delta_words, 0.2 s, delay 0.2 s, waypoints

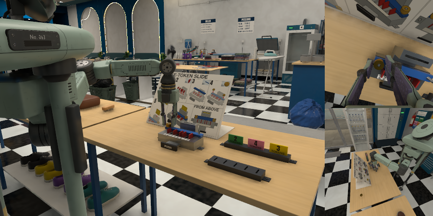R 21 341 1040, 0 100 0, 94 0 -34, 32. Base. Camera 415, -1 26 97, 100 3 0

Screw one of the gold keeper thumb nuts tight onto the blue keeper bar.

R right 0 ccw 52 B501500500
